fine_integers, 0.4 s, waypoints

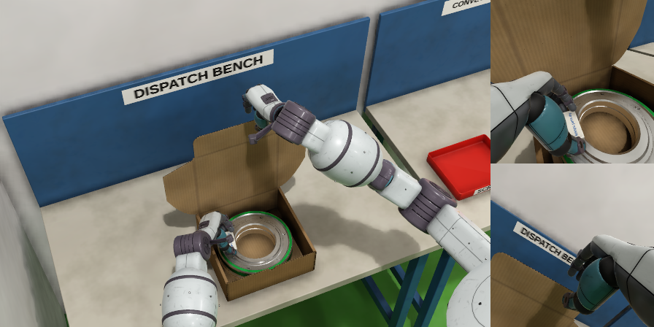R 888 52 1345, 40 -4 -91, 91 -8 40, 36, tips 21 30 153, 30 86 155, 6 86 154. L 817 179 942, -5 -46 -89, -96 26 -8, 61, tips 22 -13 153, 30 -90 155, 6 -100 155. Base. Camera -230 619 2610, 59 -28 -76, -45 -89 -2
88839,5186,134493,20725,18888,3940,3636,2120,2951,15308,2991,8611,15460,568,8642,15438,81652,17934,94246,16602,-22175,4948,6140,2167,-1304,15334,3005,-9017,15486,577,-9951,15454,0,0,0

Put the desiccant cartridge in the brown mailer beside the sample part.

90728,5151,130517,20714,18883,3971,3537,2172,2927,15376,2988,8614,15473,568,8622,15479,81682,17935,94225,16654,-22109,4907,6617,2171,-1010,15338,3017,-9412,15479,576,-10301,15463,1,-1,2
